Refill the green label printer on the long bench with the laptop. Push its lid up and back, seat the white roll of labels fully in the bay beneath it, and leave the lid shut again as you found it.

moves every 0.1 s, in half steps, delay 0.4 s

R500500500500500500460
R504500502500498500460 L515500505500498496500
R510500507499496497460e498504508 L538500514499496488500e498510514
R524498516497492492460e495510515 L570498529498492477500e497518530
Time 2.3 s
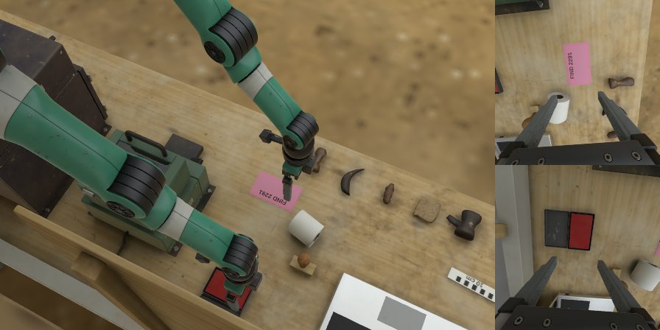C562 R486791322500600500545500589080e446687339 L517791388500600500545500589080e484686415

R539496525496488489467e491518524 L601498544496490467500e502518537
R551494538494486484500e492516531 L622492556495488460500e507516541
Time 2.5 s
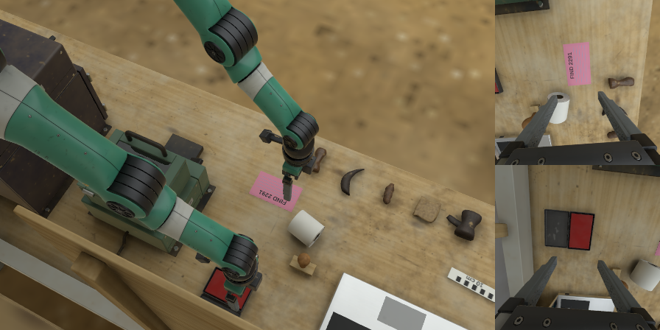C562 R486791322500600500545500589080e446687339 L517791388500600500545500589080e484686415

R562490543495482482500e495516533 L634486562495488455500e512510539
R563488548493480481500 L634480568496490454500
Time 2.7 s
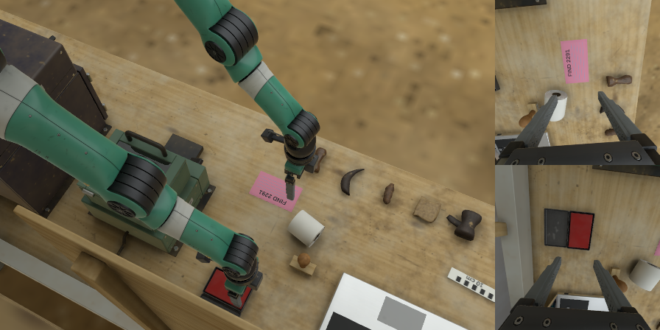C562 R487791323501600500544500590056e446687339 L521791389503600500544499590080e484686416

R564486551494480480500 L632474572497490452500
R563484554494480480500 L629466577497492450500
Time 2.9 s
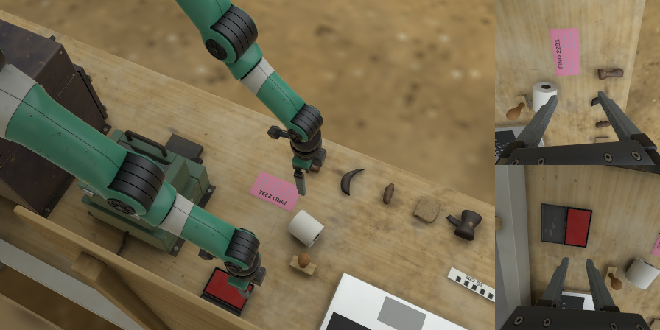C562 R490791325504600499541500591030e445688341 L529791393513599499541496591080e484688418

R560484560496480480500 L623458581499492451500
R559480562497480479500 L616452587499494451500
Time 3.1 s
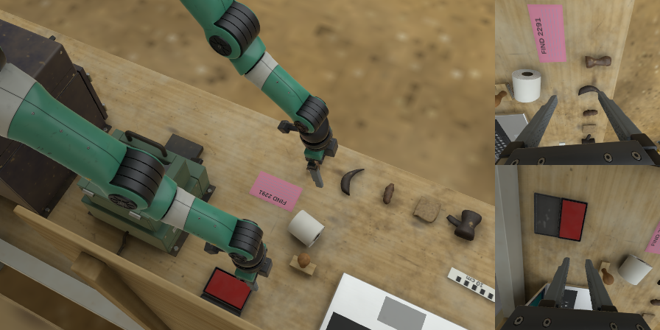C562 R494790328508600497538499593030e445689344 L537790397522598498538493592080e485689422

R557478565497480479500 L611444589499496451500
R554476568497480479500 L603440591499498451500
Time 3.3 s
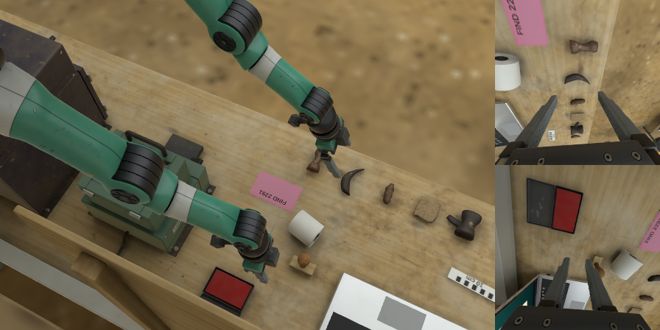C562 R500789333515599496531499595030e445690346 L550788404537593498533489594080e486690425

R550476571497480479500 L595434594499500451500
R548474572497480479500 L587428595502504450500
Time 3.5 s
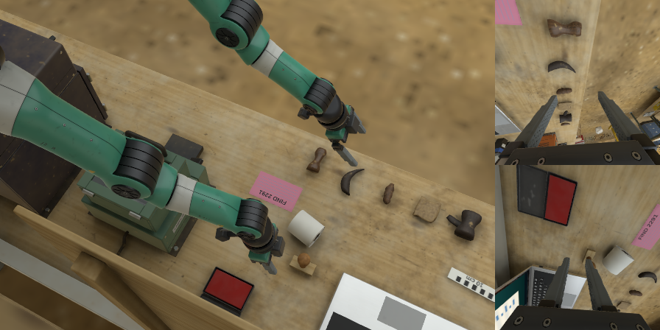C562 R505787338521598496525499597030e444691349 L560784411550587498529485594080e487691429

R543474572499480479500 L576422596502506450500
R537474566500482482500 L558428588504508455500
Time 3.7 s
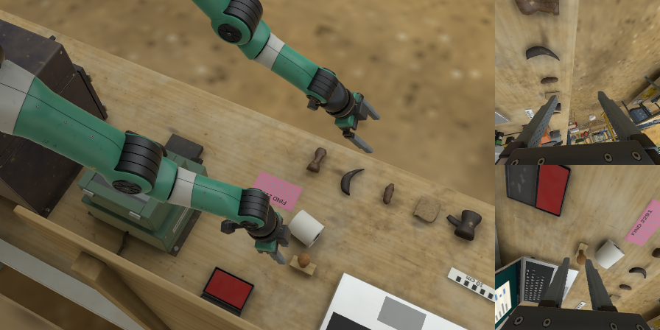C562 R510786343527596496519498598030e443692352 L569780418561579499526481595080e487692433

R530478557501486485500 L542436574503508461500
R521482548500488487500 L529448560503508470500
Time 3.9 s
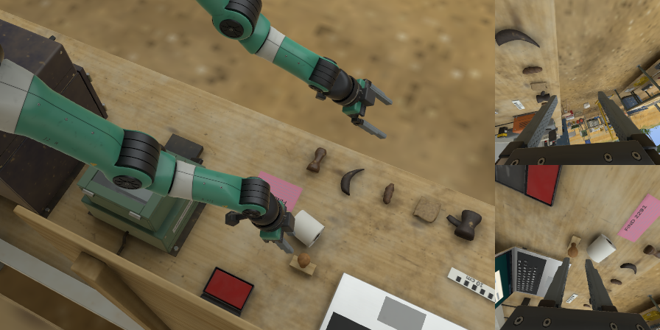C562 R514783349533594497514499599030e442693355 L577775426571570498523478595080e487693437

R519482543499488488500 L519454553503508475500
R520478550500486487500e488508516 L513448562505512471500e478514536
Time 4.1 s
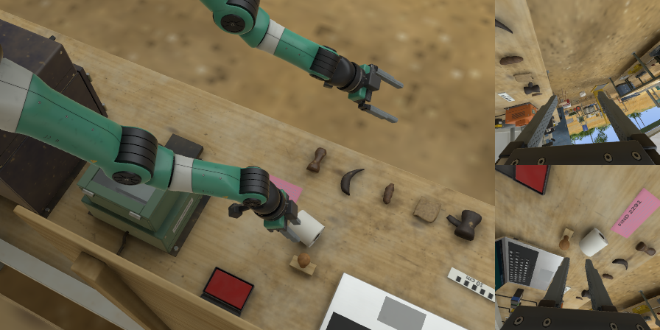C562 R518781355538592498508499600030e441694357 L584769434580560497522474594080e486693441

R523472562501484485500 L505436573507518468500
R524470574502484481500 L490436582510524465500
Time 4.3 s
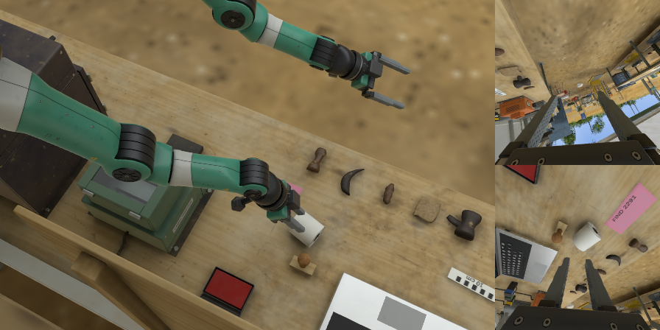C562 R520780359542591500504498600030e440695359 L587763440586551496521471593080e486695445

R522466579502482481500 L471442579513530468500
R522464579502482481500 L447456574514536476500
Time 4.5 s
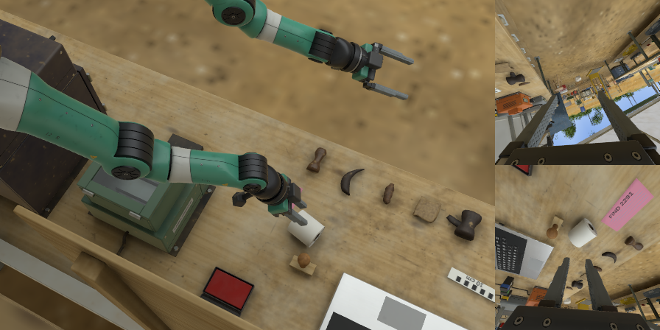C562 R521779362544590501501498600030e439695360 L588761443588546495521470593080e485695447

R517462581502482481500 L421474568515540483500
R512462581502482481500 L396500559513542495500
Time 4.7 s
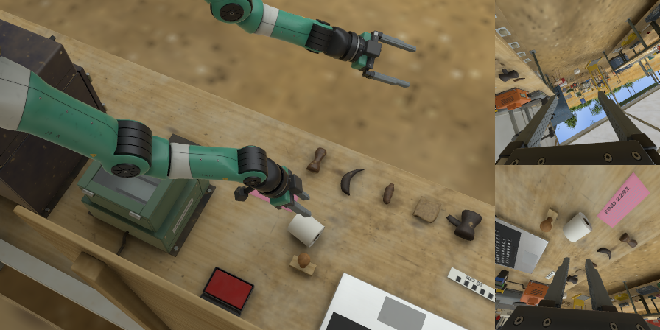C562 R523776367548588503497499600030e439696362 L589756449592538492522466591080e483696451

R510460580502482481500 L379522549513542504500
R507460579502482481500 L370538540508540515500
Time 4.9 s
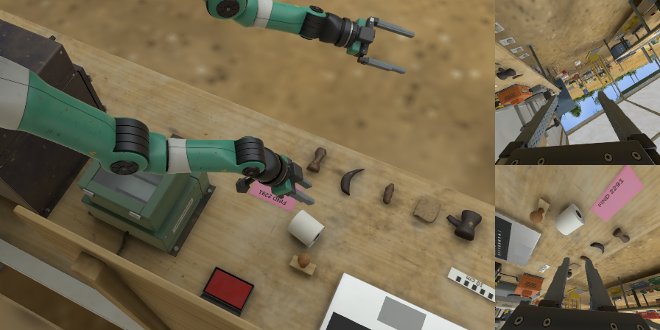C562 R525774373552585506492498600030e437697364 L588751455594530486526461588080e480698455

R504460580502482481500 L366548534508536521500
R500458580505482480500 L364552528502532528500
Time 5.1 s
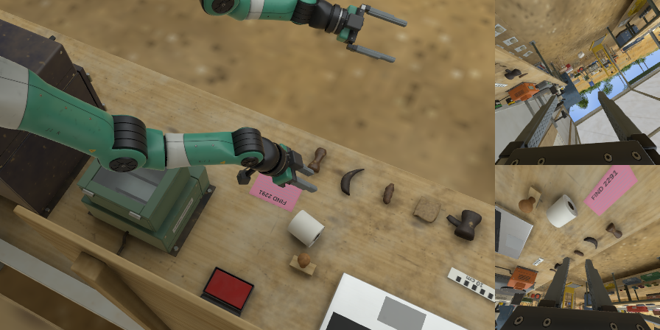C562 R527770381557581510486498599030e436698365 L580748463593525474535454582080e475700460

R497458581505482480500 L364554524501528529500
R493458579506482483500 L363554518499524535500
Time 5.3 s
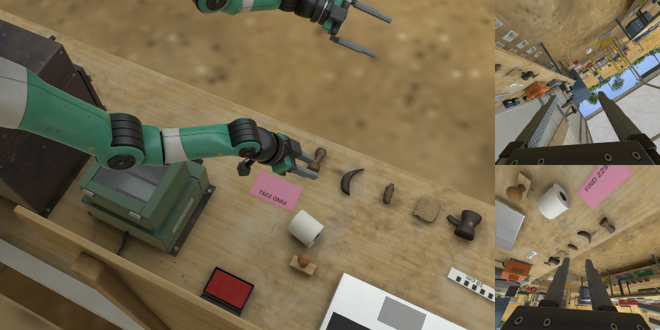C562 R528767388561578513481499598030e434698367 L570749467589527464545452575080e470701463

R491456578506482483500 L362554516498520537500
R490454577506482483500 L362550511494518539500
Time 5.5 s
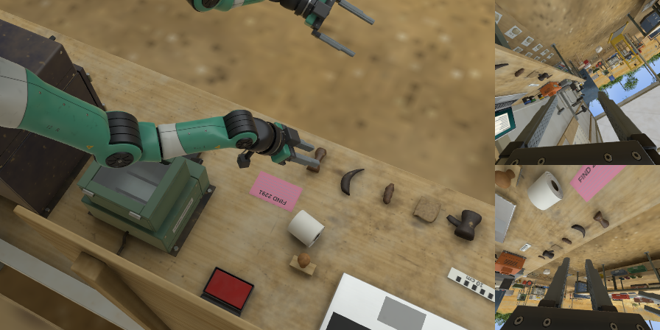C562 R528764393563576516477499597030e432699368 L562752469585532458553453571080e466702466

R485454577506484483500 L360546510494516541500
R484456575506484483500 L357540507491514542500
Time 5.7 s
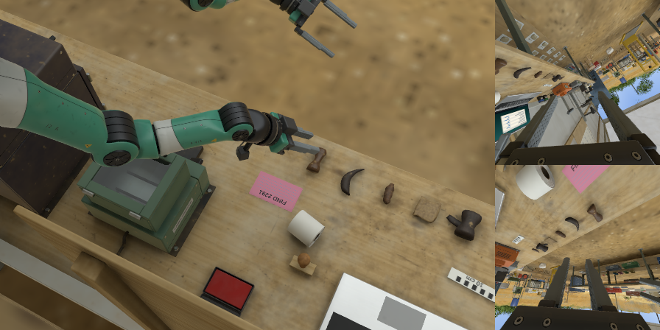C562 R527760401567571521471499596030e430700370 L548758471577541450564459565080e462703467

R482458569505486485500 L359534503488512543500
R485468555505488489500 L374526499488508539500
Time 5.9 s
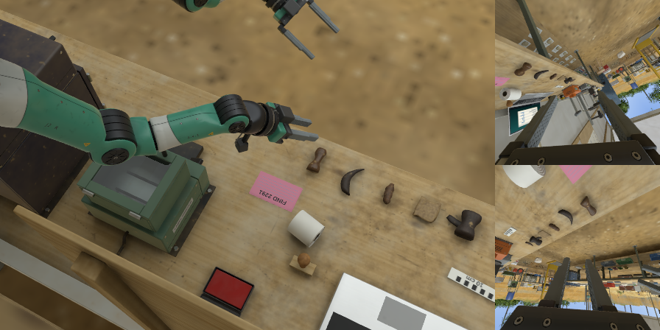C562 R527756407569567526466499594030e429701371 L537762473569548446571466562080e459704467

R488476539504490491500 L400518496489506532500
R493484523 L437510497494504522500
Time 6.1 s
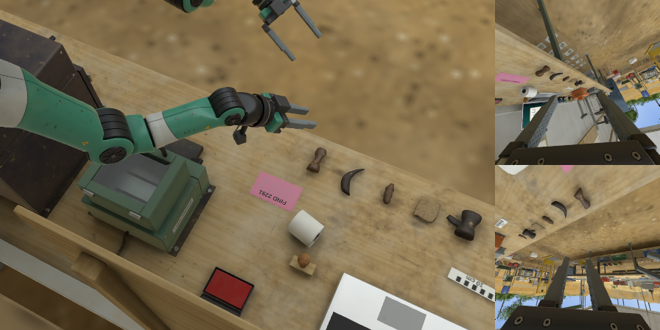C562 R525752414571564530462500592030e427701371 L525766474561554442577476559080e456705467

hold
L491502500
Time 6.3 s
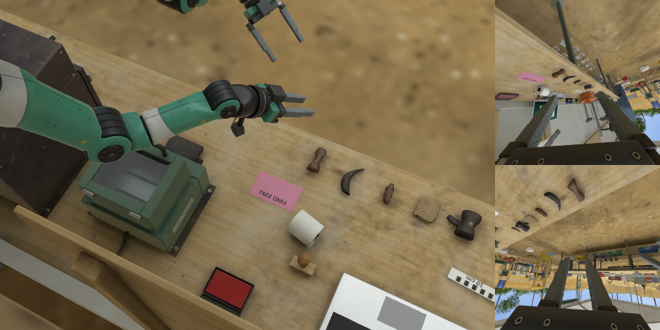C562 R524749419573560534458500591030e425702372 L513769474552559439581488557080e453705467

L498500499
hold
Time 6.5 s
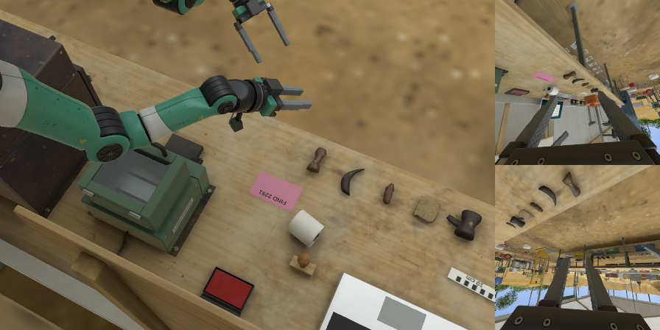C562 R523747422573559536456500590030e424702373 L506770474548561437582495557080e451706466

hold
B500500499
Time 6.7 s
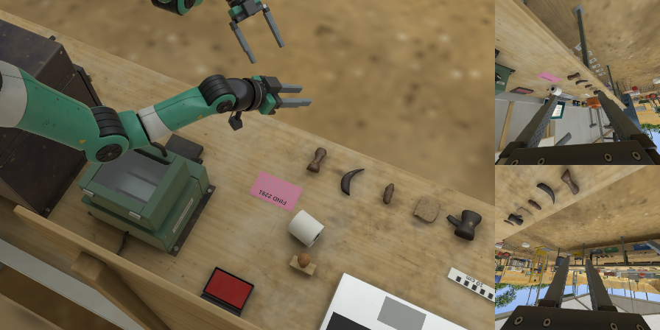C562 R523746423573557537455500589030e424702373 L503771473544563436583500556080e451706466

B499501494
B498503486
B498505478
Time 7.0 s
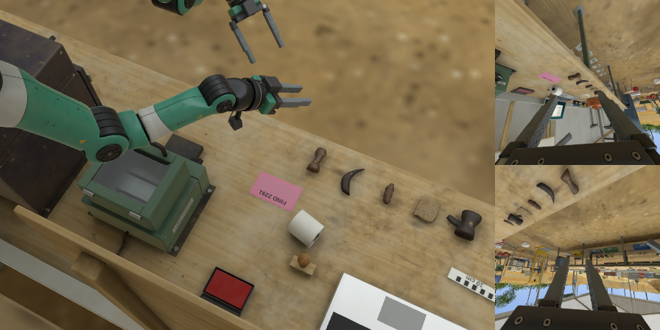C562 R523746423573557537455500589030e424702373 L502771473544563436583500556080e451706466

B497507469
B496509461
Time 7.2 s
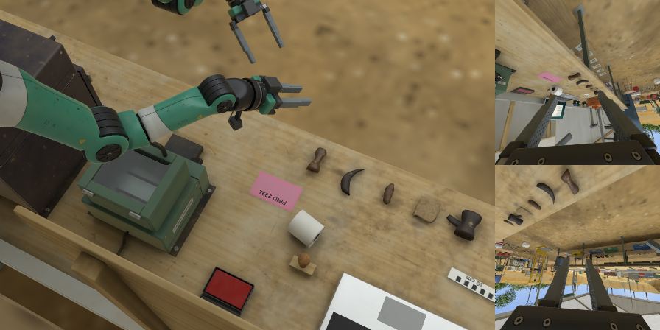C562 R523746423573557537455500589030e424702373 L502771473544563435583500556080e451706466

B495511453
B495512446
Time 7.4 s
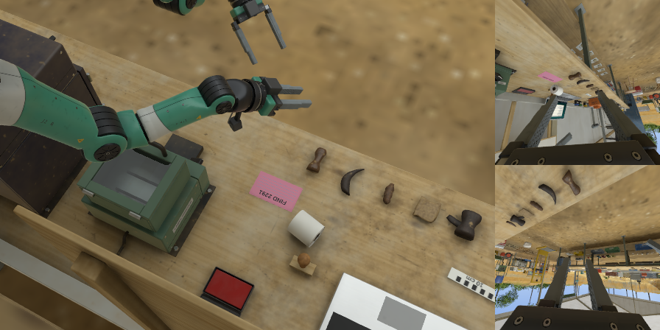C562 R523746422574557535457500590030e423702373 L504771472542563434584500554080e452706466

B494513439
B493515434
